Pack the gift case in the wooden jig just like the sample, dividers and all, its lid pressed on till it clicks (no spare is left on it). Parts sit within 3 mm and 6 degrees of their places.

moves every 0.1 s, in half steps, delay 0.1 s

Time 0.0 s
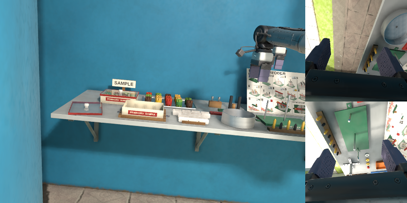C514 R669527597500600500504500600094e744482630 L613534513500600500504500600094e640499436

hold
B503500500
B510500500
B520500500
B531500500
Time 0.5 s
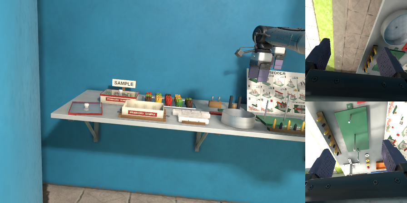C514 R666527597500600500504500600094e740482630 L610534513500600500504500600094e636499436

B542500500
B551500500
B558499500
B563499500
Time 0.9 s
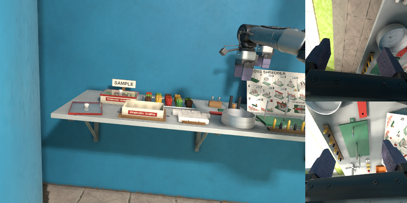C514 R645527598500600500504500600094e720482631 L590534514500600500504500600094e616499437

B567500500
B570500500
B572500500
B571500500
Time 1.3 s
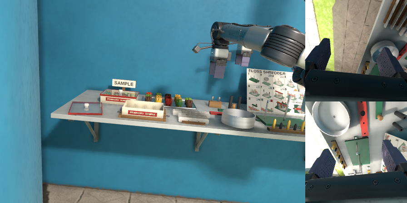C514 R617527599500600500504500600094e692482632 L561534515500600500504500600094e588499438

B568499500
B565499500
B560500500
B553500500
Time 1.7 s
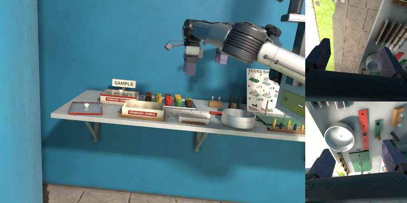C514 R589527601500600500504500600094e664482633 L534534516500600500504500600094e560499440

B545500500
B536500500
B526500500
B516500500
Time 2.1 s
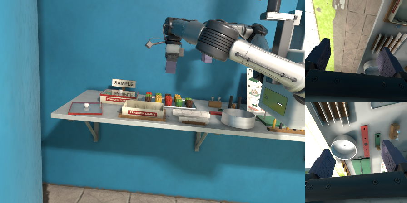C514 R573527601500600500504500600094e649482634 L518534517500600500504500600094e545499440

hold
hold
hold
hold
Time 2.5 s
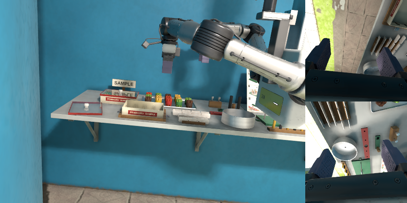C514 R572527601500600500504500600094e647482634 L517534517500600500504500600094e543499440

hold
hold
hold
R497524495500500500460
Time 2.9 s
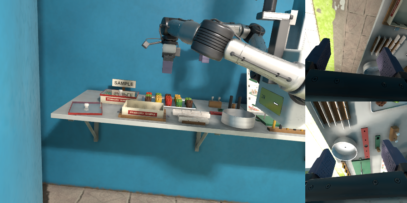C514 R572527601500600500504500600094e647482634 L517534517500600500504500600094e543499440

R490550491500500500460
R484582485500500500460
R480598482
R479610479
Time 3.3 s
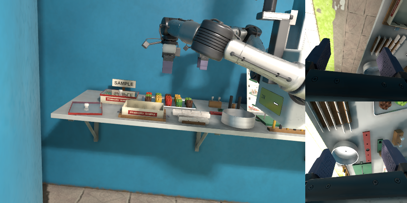C514 R569542599500600500504500600087e641486636 L517534517500600500504500600094e543499440

R479612479500500500460
R479612479500500500460
R479610479500502500461
R479610479
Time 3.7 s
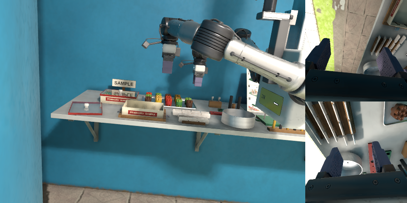C514 R565565595501600500504500600051e627491638 L517534517500600500504500600094e543499440

R478606481
R482584484
R487558488
R493528494
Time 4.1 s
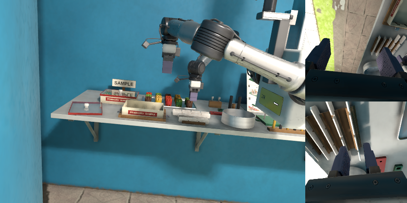C514 R561583591501600500505500600030e614494637 L517534517500600500504500600094e543499440

R498510499499500502500
hold
hold
R500516500
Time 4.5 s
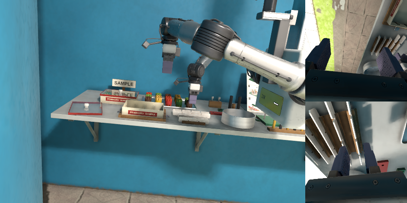C514 R561584591500600500505500600030e613495637 L517534517500600500504500600094e543499440

R500536500
R500550500
R500552500
R500546500
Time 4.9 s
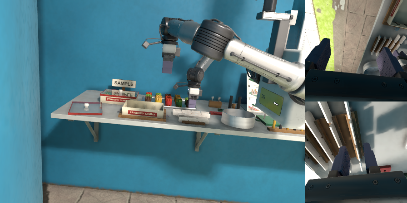C514 R561593591500600500505500600030e608498637 L517534517500600500504500600094e543499440

R501536498
R501520498
R500508500
hold
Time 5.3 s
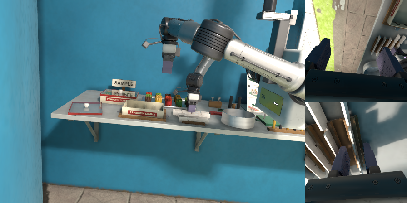C514 R561598591500600500505500600030e605500637 L517534517500600500504500600094e543499440

hold
R502500501500500500470
hold
R500500500
hold
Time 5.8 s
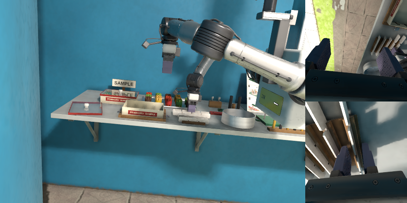C514 R561598591500600500505500600016e605500637 L517534517500600500504500600094e543499440

hold
hold
R500496500
R500476500
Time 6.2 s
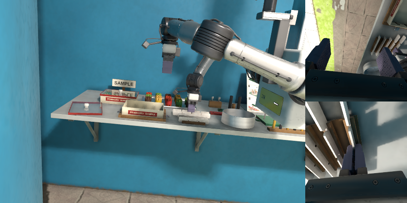C514 R561598591500600500505500600002e605500637 L517534517500600500504500600094e543499440

R498450499
R488424499
R471414498
R435438496
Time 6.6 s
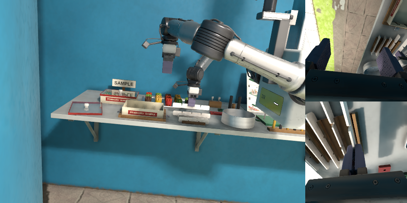C514 R559584591500600500505500600002e610494636 L517534517500600500504500600094e543499440

R402474493
R385498488
R381500487
R382502489
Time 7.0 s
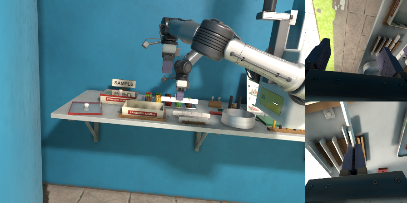C514 R537581589501600500505500600002e593490627 L517534517500600500504500600094e543499440

R384502491
R382500489
R382500489
R382502489
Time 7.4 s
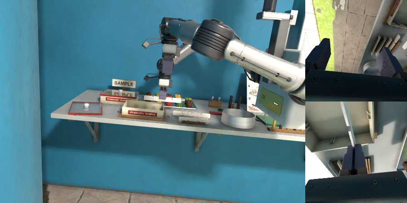C514 R513581586501600500505500600002e577493616 L517534517500600500504500600094e543499440

R390504491
R418512495
R449520498
R479516502
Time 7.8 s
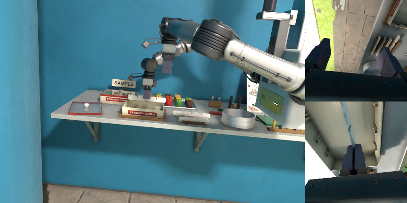C514 R495583585500600500505500600002e565500607 L517534517500600500504500600094e543499440

R493506502
hold
hold
hold
R501500502
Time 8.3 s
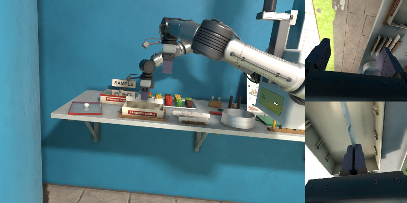C514 R495584585500600500505500600002e564501606 L517534517500600500504500600094e543499440

R503500505 B499500502
R502500507 B499500503
R504500509500502500500 B498500505
R504500514 B498500506
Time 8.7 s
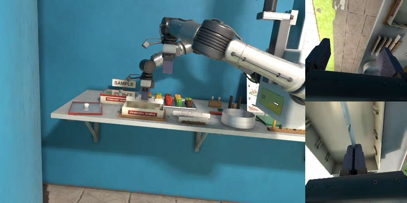C514 R495584585500600500504500600002e565501607 L517534516500600500503500600094e544499439

R504500516500504500500 B498500507
R505500518 B497500508
R505500520500504500500 B497500510
R507500525500504500500 B496500511
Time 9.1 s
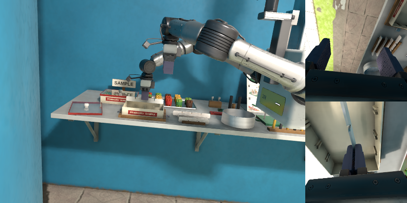C514 R495584585500600500504500600002e565501607 L518534513500600500501500600094e546499437

R509500527500506500500 B496500512
R508498529500506500500 B496500513
R510500532500506500500 B495500515
R509500534500506500500 B495500516
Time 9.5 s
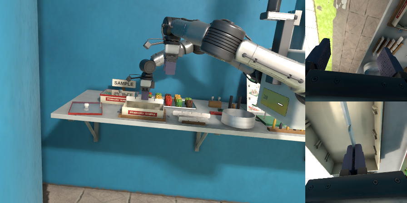C514 R495583586500600500505500600002e565501607 L519534508500600500497500600094e550499433

R512500537500506500500 B494501517
R514500537500506500500 B494501517
R512500539500508500500 B494500518
R513502543500508500500 B494500519
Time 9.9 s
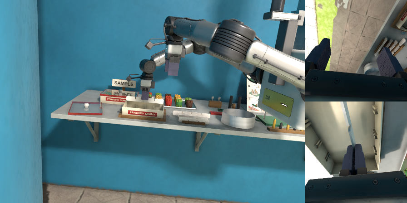C514 R495584585500600500505500600002e565501607 L521534501500600500492500600094e556499428

R511500549500508500500 B493501521
R514500546500508500500 B493501522
R516500546500510500500 B493501522
R516500553502510501500 B492502522
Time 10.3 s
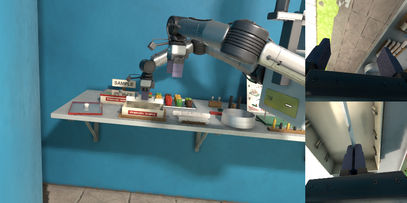C514 R495584585500600500505500600002e565502607 L523534493500600500486500599094e563499423

R513498556502510501500 B492502523
R516500553500510500500 B492501524
R517502555500510500500 B492501525
R516500559500510500500 B492502525
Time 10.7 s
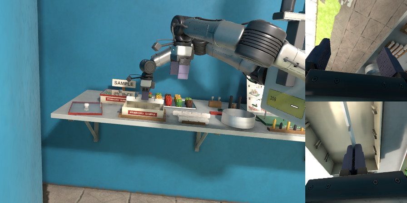C514 R495584586500600500505500600002e566502608 L527534484500600500479500598094e571499417

R516498559500510500500 B491503525
R516500559500510500500 B491503526
R518500561500510500500 B491502526
R518500561500510500500 B492502526
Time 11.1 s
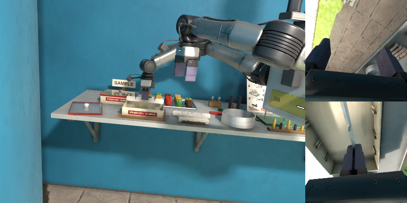C514 R495584586500600500505500600002e566504607 L532534474500600500472500596094e581499410

R515500563500510500500 B492503526
R516500561500510500500 B492504527
R518502561500512500500 B491503527
R519500564500512500500 B491503526
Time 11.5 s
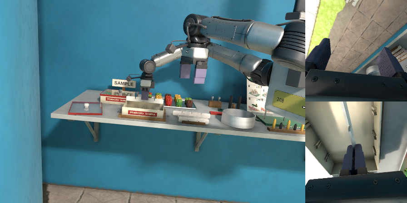C514 R495584585500600499505501600002e567506607 L537534464500600500465500594094e591499404

R519498566502510501500 B492504526
R515500563502510501500 B492504526
R515500556500510500500 B492503526
R517500563501510498500 B492504525
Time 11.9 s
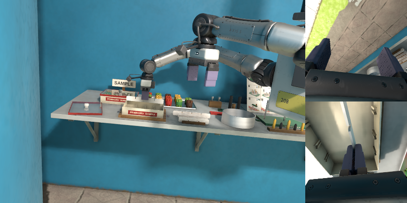C514 R495584586500600500505500600002e569508607 L544534455500600500458500591094e602499399

R517500565500510500500 B493504524
R516500559500510500500 B493504524
R517500557500510500500 B493504524
R514498558500510500500 B493504524
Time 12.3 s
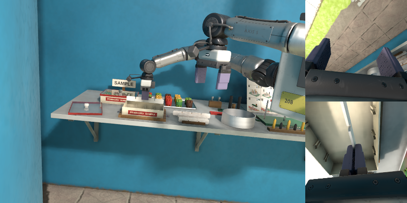C514 R495583586500600500505500600002e570512607 L550534446500600500452500587094e612499394

R515500556500508500500 B493504523
R515500556500508500500 B494504522
R514500554502508501500 B494504521
R514500552502508501500 B494504520
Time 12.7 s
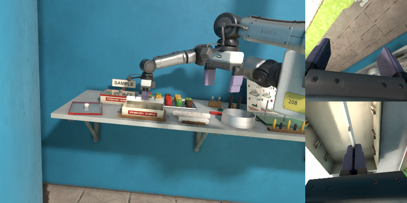C514 R495583586500600500505500600002e572519607 L556534439500600500446500584094e622499391

R513500549500508500500 B495504519
R512502545500508500500 B495503518
R511502543500506500500e524586519 B495503517
R509500540500506500500e518590509 B496503516
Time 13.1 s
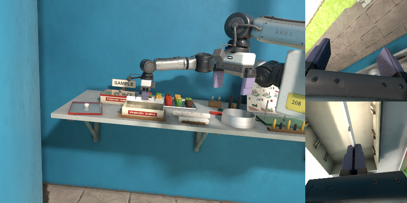C514 R495583586499600500504500600002e574533607 L562534433500600500442500581094e630499388

R512502539501508498500 B497503515
R510500532500506500500 B497503514
R508500536502506501500 B496503513
R510500532 B496502512
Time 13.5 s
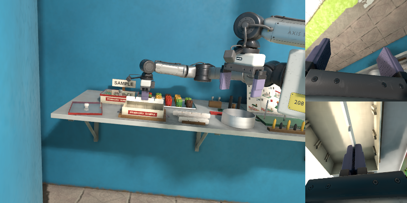C514 R495584586500600500505500600002e575544604 L566534428500600500438500579094e636499386

R508500529500504500500 B497502511
R505500524500504500500 B498502509
R503498518500504500500 B499502508
R503500518 B499502507
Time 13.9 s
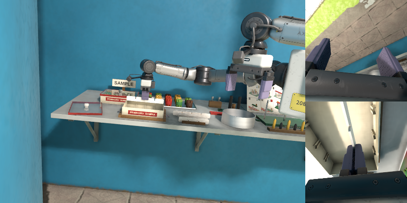C514 R495584586500600500505500600002e575547601 L569534424500600500436500577094e640498385

R504500514500502500500 B499501506
R503500511 B498501504
R502500509 B499501502
hold
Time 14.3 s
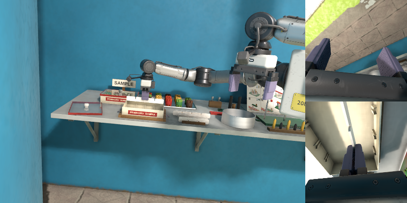C514 R495584586500600500505500600002e575548600 L571534423500600500435500576094e642498384

hold
hold
hold
hold
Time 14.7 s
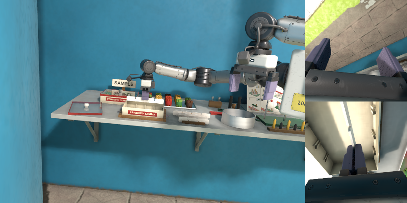C514 R495584586500600500505500600002e575548600 L571534423500600500435500576094e642498384

hold
R497508495
R495518490
R496530491
